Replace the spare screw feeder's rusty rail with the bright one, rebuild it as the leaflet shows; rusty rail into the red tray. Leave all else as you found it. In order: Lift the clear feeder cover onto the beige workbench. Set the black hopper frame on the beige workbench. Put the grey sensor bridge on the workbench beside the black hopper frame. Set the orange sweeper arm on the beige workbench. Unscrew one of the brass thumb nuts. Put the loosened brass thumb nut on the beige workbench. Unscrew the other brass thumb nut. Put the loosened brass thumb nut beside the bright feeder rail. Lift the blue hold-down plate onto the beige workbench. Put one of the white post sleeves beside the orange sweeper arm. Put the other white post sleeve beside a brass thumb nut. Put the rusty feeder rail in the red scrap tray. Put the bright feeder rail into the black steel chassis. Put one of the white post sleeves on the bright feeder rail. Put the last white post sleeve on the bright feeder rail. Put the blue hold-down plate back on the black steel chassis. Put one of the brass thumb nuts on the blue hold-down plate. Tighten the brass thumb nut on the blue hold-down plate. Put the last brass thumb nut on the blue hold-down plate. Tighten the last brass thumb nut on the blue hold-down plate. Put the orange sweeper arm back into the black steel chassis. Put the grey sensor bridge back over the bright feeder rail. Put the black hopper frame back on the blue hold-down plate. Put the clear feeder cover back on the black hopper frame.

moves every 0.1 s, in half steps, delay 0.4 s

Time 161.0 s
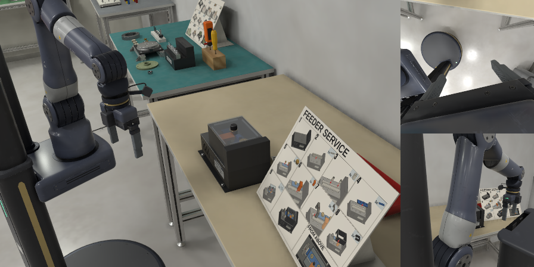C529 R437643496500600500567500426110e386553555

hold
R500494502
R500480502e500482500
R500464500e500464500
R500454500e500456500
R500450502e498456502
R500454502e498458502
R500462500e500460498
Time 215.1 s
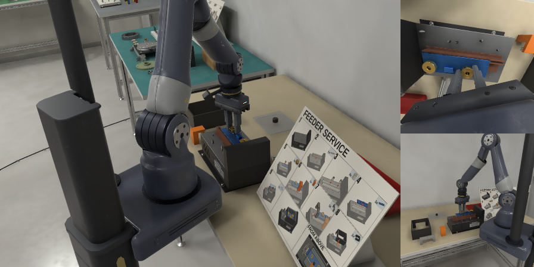C529 R511669556500600500432500573027e485542515

R500500498500574500500
R500500498500606500500
R500500498500616500500
R500498498500616500500
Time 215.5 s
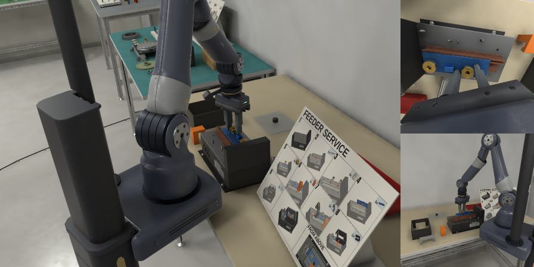C529 R512669556500600500434500575035e485542515

R500498498500616500500
R500498498500616500500
R500500500500616500500
R500500500500618500500
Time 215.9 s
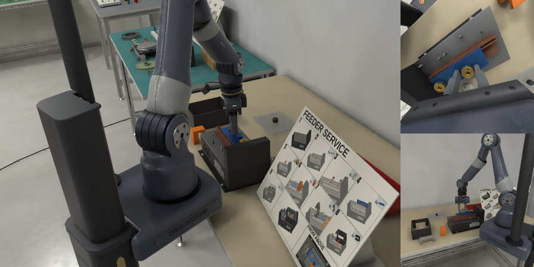C529 R512669556500600500507500600035e485542515

R500500498500616500500
R500498498500618500500
R500498498500618500500
R500500500500616500500
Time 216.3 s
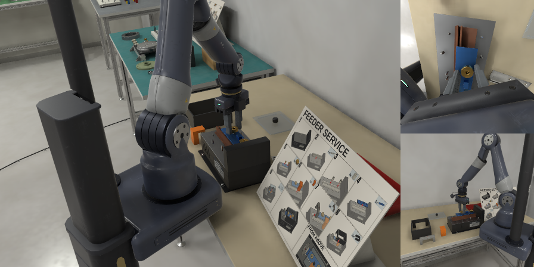C529 R512669556500600500582500558035e485542515

R500500498500618500500
R500500498500618500500
R500498498500618500500
R500498500502616500500
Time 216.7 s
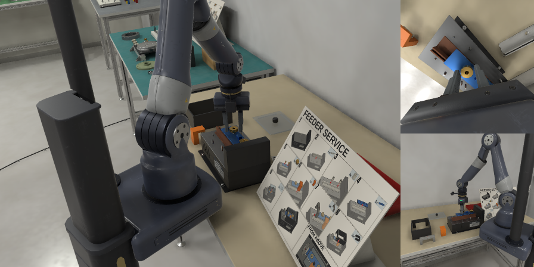C529 R512669556500600500596500473035e485542515

R500498498502616500500
R500500498500616500500
R500500498500616500500
R500500498500616500500
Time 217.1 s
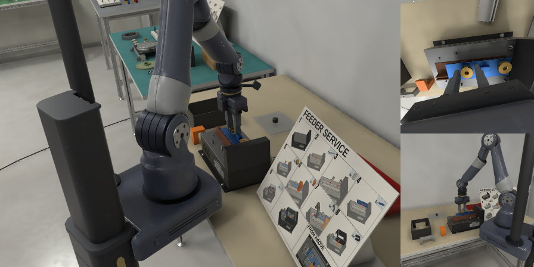C529 R512669556500600500539500408035e485542515

R500498498500614500500
R500498500500590500465
R500500500502544500500
R500500498502510500500
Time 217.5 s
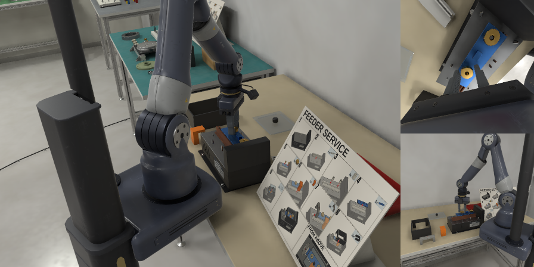C529 R512669556500600500452500412035e485542515

hold
R500500498500472500500
R500500498500424500500
R500500498500394500500
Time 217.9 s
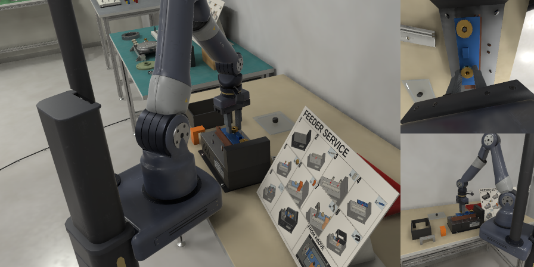C529 R512669556500600500415500448027e485542515

R500500498500384500500
R500498498500384500500
R500498498500384500500
R500498496500384500500
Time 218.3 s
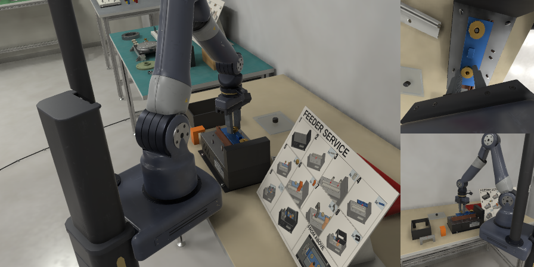C529 R512669556500600500440500420027e485542515

R500498496500386498500
R500498496500382498500
R500498496500382500500
R500498496500384500500
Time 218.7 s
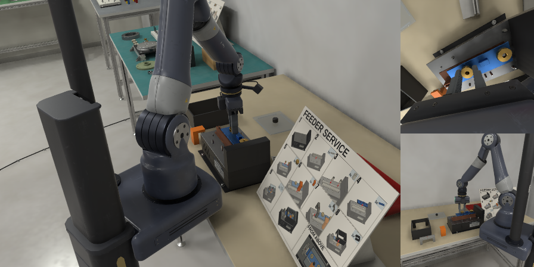C529 R512669556500600500524500403027e485542515

R500498496500384500500
R500496496498384500500
R500496496500386498500
R502496496500384498500
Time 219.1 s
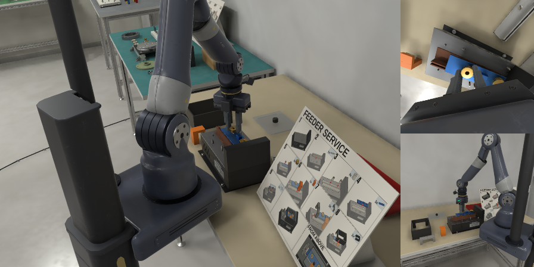C529 R512669556500600500591500458027e485541514

R502496496500382498500
R502496496500382498500
R502496496500384498500
R502496496500382498500
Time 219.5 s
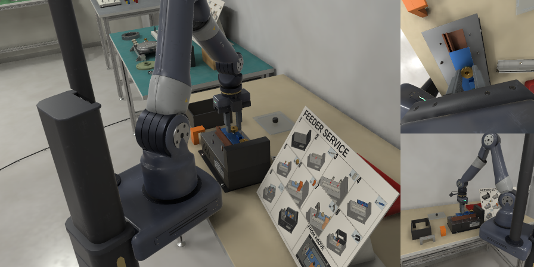C529 R511669556500600500590500544027e485541514

R502494496500382498500
R502494496500384498500
R502494496500382498500
R500496498500408500500
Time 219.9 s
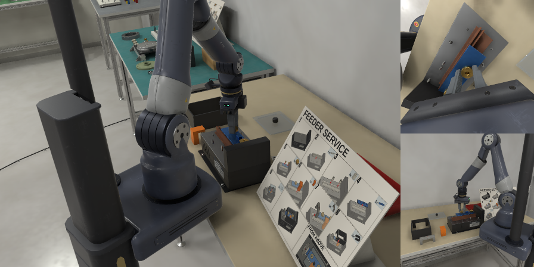C529 R511669556500600500522500597027e485541514

R500498498500456500500
hold
hold
R502484500500504500500
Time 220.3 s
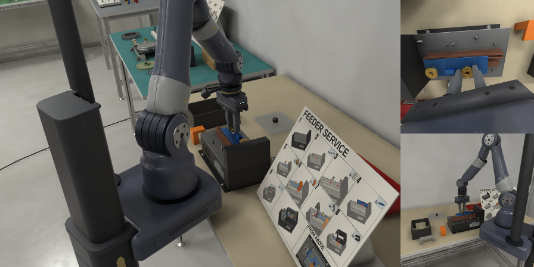C529 R512668556500600500440500580027e485541514

R502470504500510500500
R505470524500530500500
R509480548500556500500
R514490572500580500500
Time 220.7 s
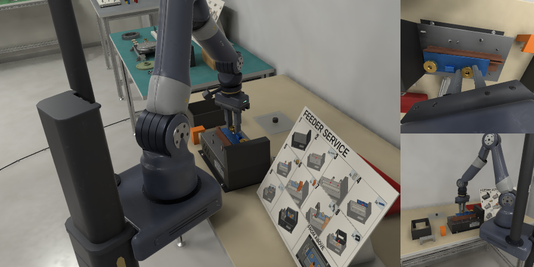C529 R512668556500600500433500574027e485541514

R516494584500594500500
R518494590502600500500
R518496594502604500500
R518498592502602500500
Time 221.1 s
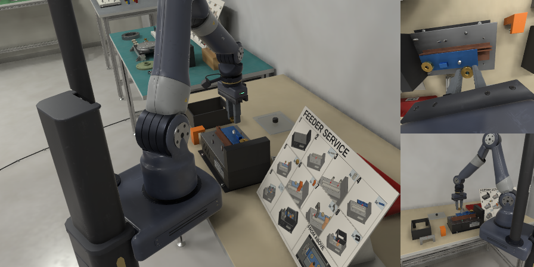C529 R513662563500600500459501591027e483541514

R518500590502602500500
R516504582502596500500
R514514570500590500500
R511542558500594500500
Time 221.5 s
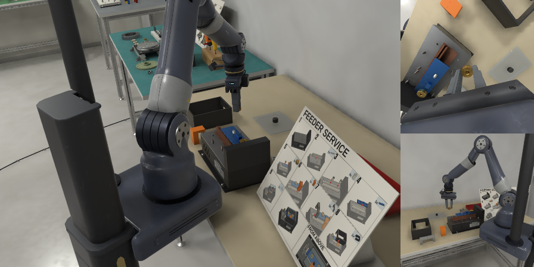C529 R517661584500600499534500594027e487547526

R509570542502598500500
R507584526502600500500
R504586514502600500500
R502582506502590500500
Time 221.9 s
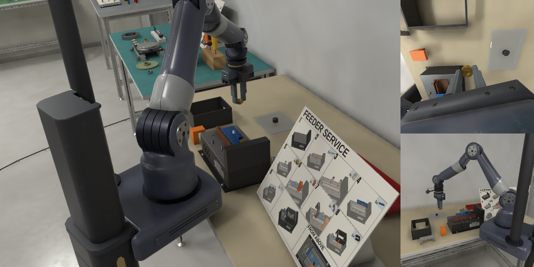C529 R520664602500600499589500546027e491556538

R500566500502574500500
R500550498502558500500
R500536498500542500500
R500530496500526500500
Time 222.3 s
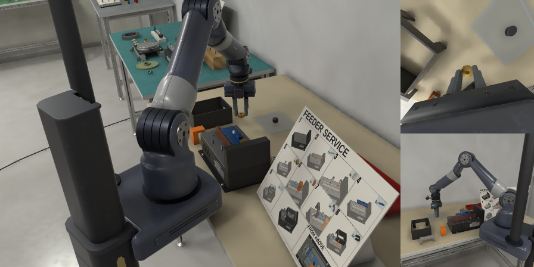C529 R522683608500600499596500474027e495568549

R500522498
R498512496500502500500
hold
R498512496500500500500
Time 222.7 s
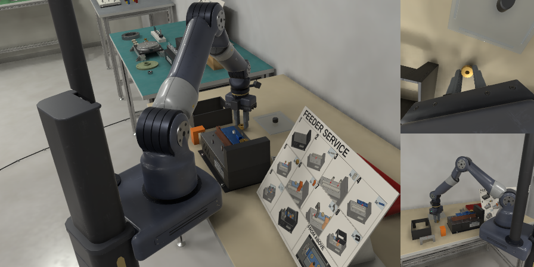C529 R522694608500600499578500438027e497575554

hold
hold
R500506496500500500510
R500500496500500500509
R500498498
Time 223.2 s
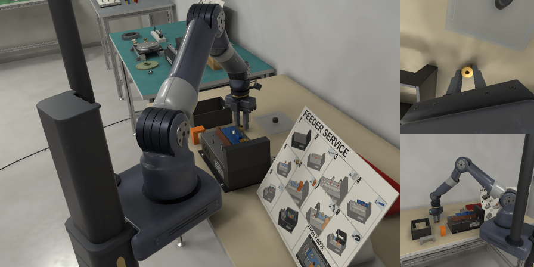C529 R522695608500600500577500436027e498576554

R500492498
R498476498
R498458496500506500500
R500448494500530500500
R500444492500558500500
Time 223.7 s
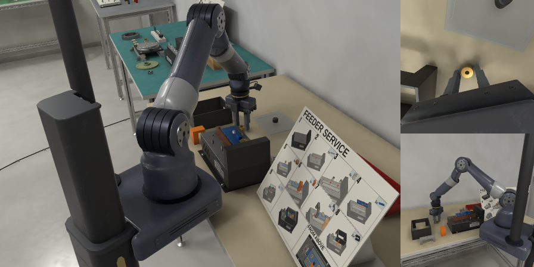C529 R522695608500600500577500436036e497576554

R500434484500584502500
R499426474500600502500
R499428460500604500500
R497436448500606500500
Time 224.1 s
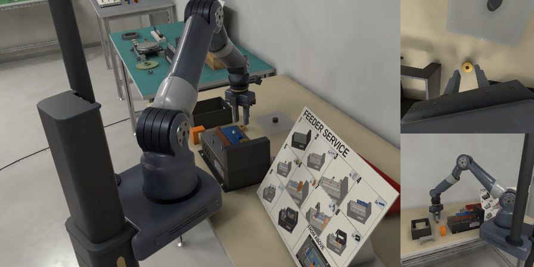C529 R521688608500600500570500429036e496572551

R497448436500606500500
R496456428500608500500
R496468424500606500500
R496478418500608500500
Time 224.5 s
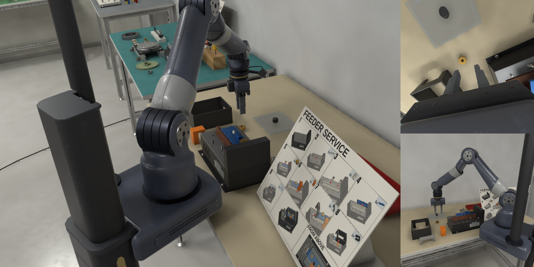C529 R521673603500600500506500400036e493561543

R496486416500608502500
R496490418500606502500
R496496416498608500500
R496500418498600500500
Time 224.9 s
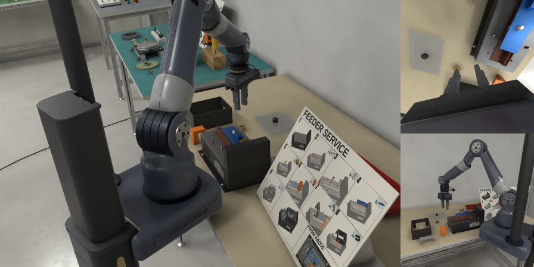C529 R521663588500600500432501427036e490551530

R496500426500576500500
R496498434500546500500
R498500424498530500500
R498504410498520500500
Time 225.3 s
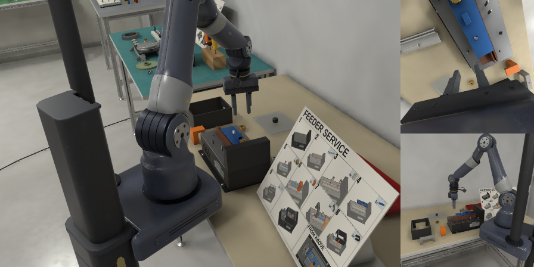C529 R520661570500600500400500500036e488544519

R496506410500518500500
R494510416500518500500
R497520446498512500500
R499530474
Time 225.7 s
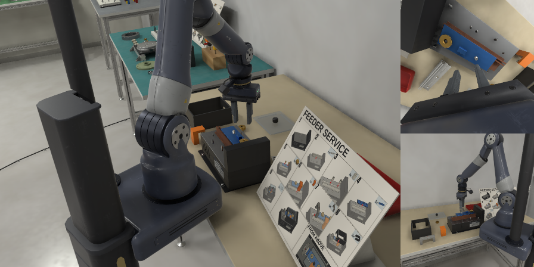C529 R519662553500600500409500542036e485540509

R500530490
R500522498
R500514500
R500506498500500500464
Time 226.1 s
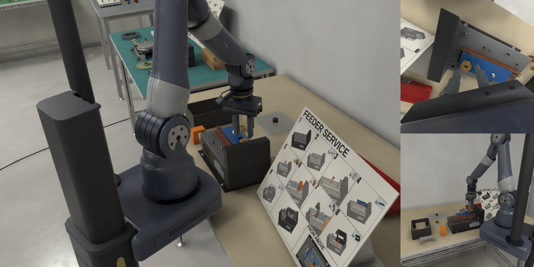C529 R518664537500600500415500553036e483538502

R500502498
hold
hold
hold
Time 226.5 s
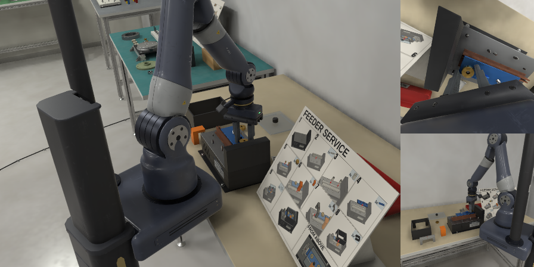C529 R518670536500600500415500553036e487539505

hold
R502500498500450500500
R502498498500400500500
R502498498500384500500
R500498498500384500500
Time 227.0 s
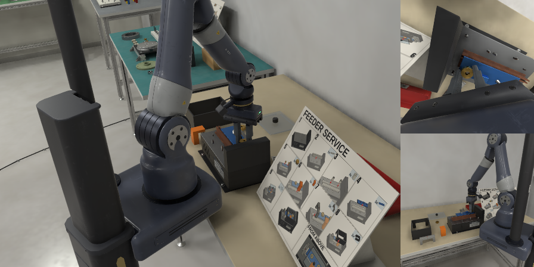C529 R518670536500600500415500553027e487539505

R500498498500382500500
R500498498500384500500
R500498498500386500500
R500498498500382500500
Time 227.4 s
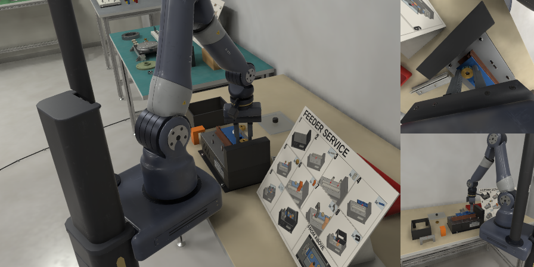C529 R518670536500600500400500498027e487539505

R500498498500382500500
R500498498500384500500
R500498498500384500500
R500498496500382500500
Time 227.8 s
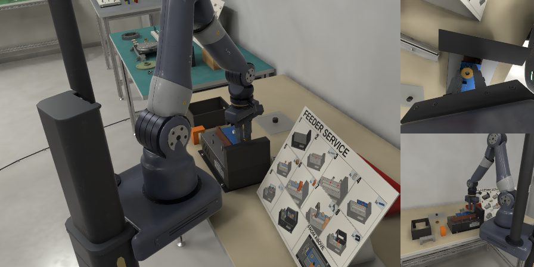C529 R518670536500600500439500421027e487539505

R500498496500382500500
R500498496500384500500
R500498496500386500500
R500498496500384500500
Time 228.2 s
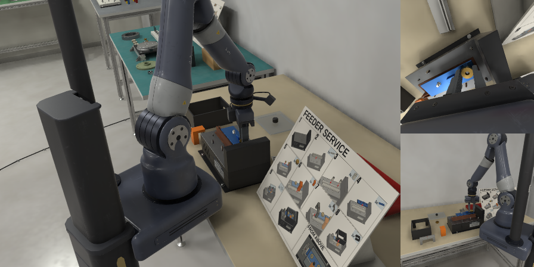C529 R518670536500600500524500403027e487539505

R500498496500384500500
R500498496500382500500
R500498496500382500500
R500498496500382500500
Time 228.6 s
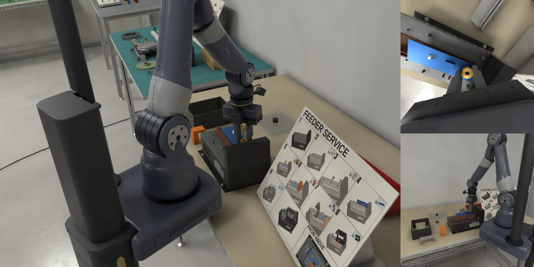C529 R518670536500600500590500457027e487539505

R502498496500382498500
R502498496500382498500
R502498496500382498500
R502498496500384498500
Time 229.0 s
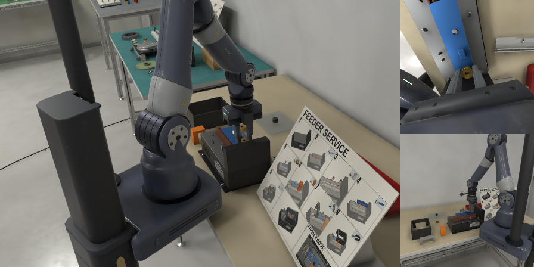C529 R518670536500600500590500543027e487539505

R502498496500384498500
R502498496500392498500
R502498498500432500500
R502498498500478500500
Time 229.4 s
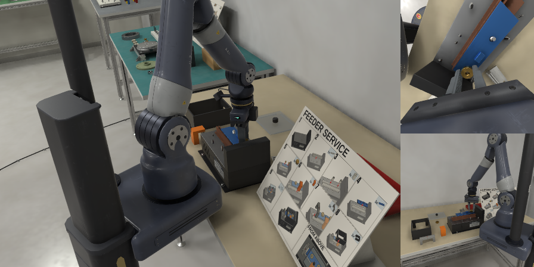C529 R518670536500600500523500597027e487539505

hold
hold
R502498498500500500510
R502498498500500500508
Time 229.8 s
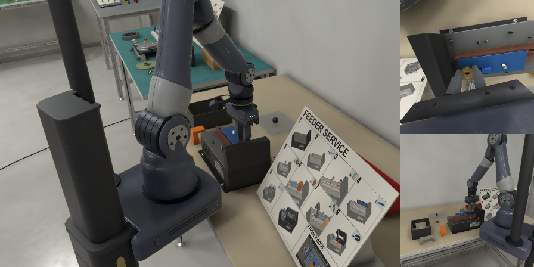C529 R518670536500600500452500588027e487539505

hold
hold
R500500498500510498500
R500500498500550500500
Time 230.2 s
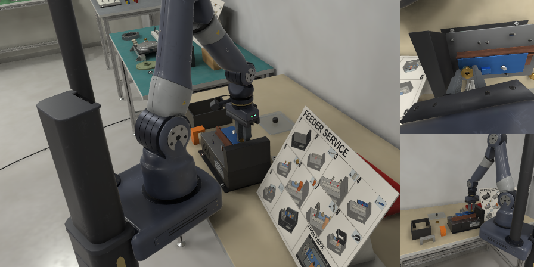C529 R518670536500600500450500586027e487539505

R500500500500594500500
R500500500500612500500
R500500498500616500500
R500498498500618500500
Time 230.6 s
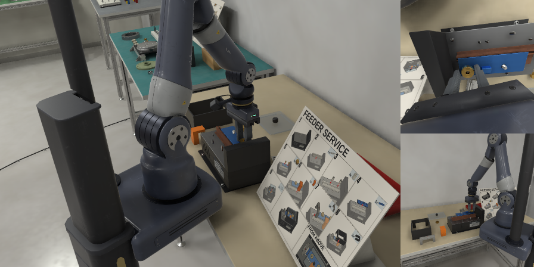C529 R518669535500600500452500588035e487539505

R500498500500620500500
R500500500500618500500
R500500498500614500500
R500500498500616500500
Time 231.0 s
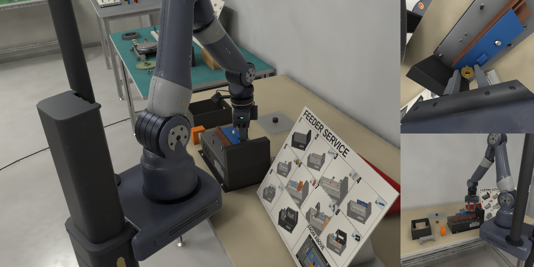C529 R518670535500600500528500596035e487539505

R500500498500618500500
R500500500500616500500
R500498500500616500500
R500498498502616500500
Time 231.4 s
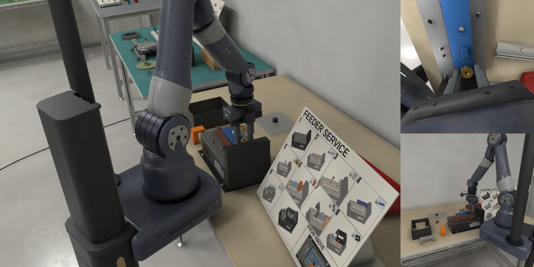C529 R518670536500600500593500538035e487539505

R500500498502616500500
R500500498500618500500
R500500500500618500500
R500498500500618500500
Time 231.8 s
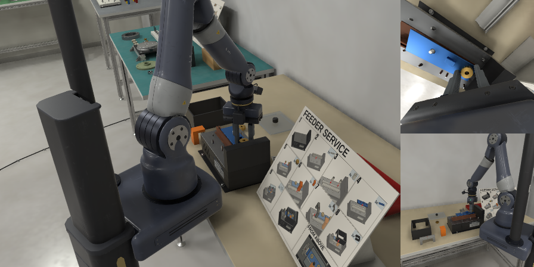C529 R518669536500600500587500451035e487539505

R500498498500616500500
R500500498500614500500
R500500498502616500500
R500500500502614500500
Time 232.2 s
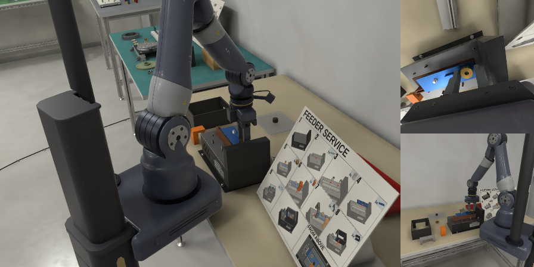C529 R518670536500600500516500401035e487539505

R500500500500618500500
R500500500500616500500
R500498498500610500465
R500498498500568500500
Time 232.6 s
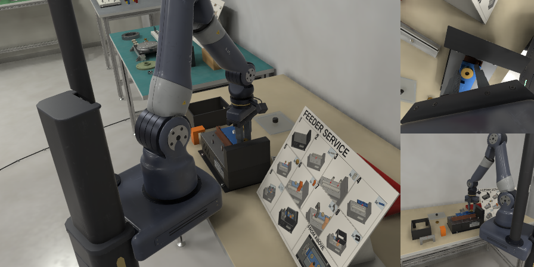C529 R518670535500600500434500425035e487539505

R500500498500522500500
hold
R502500500500492500500
R500500500500450500500
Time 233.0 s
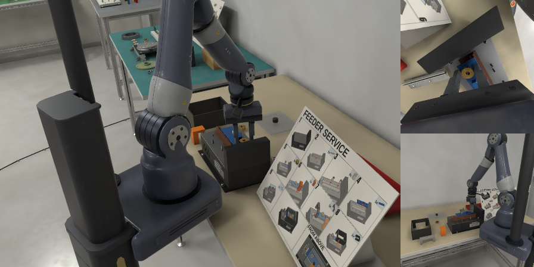C529 R518669536500600500400500503035e487539505

R500500500500406500500
R500500500500384500500
R500500500500384500500
R500500500500382500500
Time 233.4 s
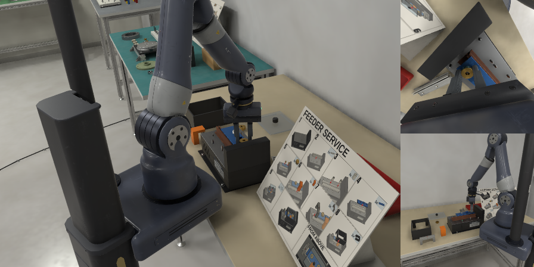C529 R518669535500600500401500511027e487539505

R500500498500382500500
R498500498500382500500
R498500498500384500500
R498500498500384500500
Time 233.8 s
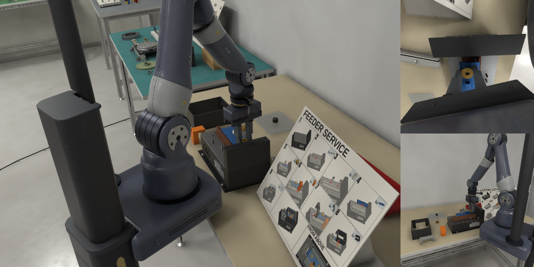C529 R518669536500600500423500437027e487539505

R498500496500382500500
R498500496500382500500
R498500496500384500500
R498500496500384500500
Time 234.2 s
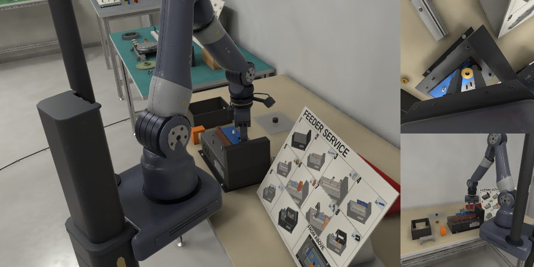C529 R518669536500600500501500400027e487539505

R500500496500382500500
R500500494498382500500
R500500494498382500500
R500500494498384500500
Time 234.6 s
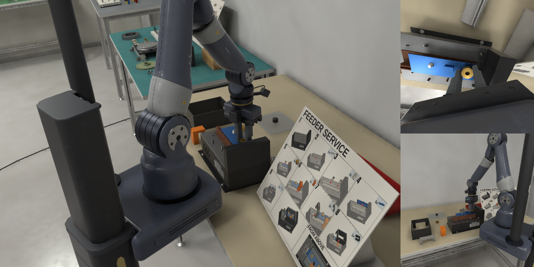C529 R518669536500600500578500438027e486539505

R502500494498382498500
R502500494500382498500
R502500496500382498500
R502500496500386498500
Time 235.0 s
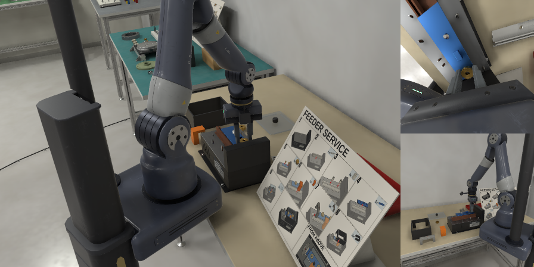C529 R518669536500600500597500522027e487539505

R502500496500382498500
R504500496500382498500
R504500496500392498500
R504500498500432498500
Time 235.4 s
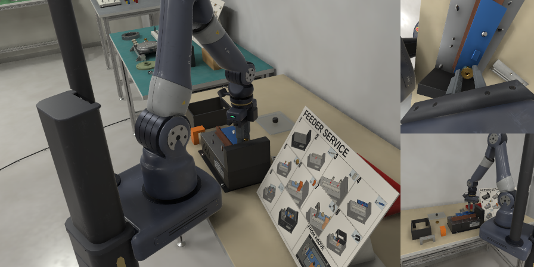C529 R518669536500600500544500590027e486539505

R504500498500476498500
hold
hold
R500500498500500500500
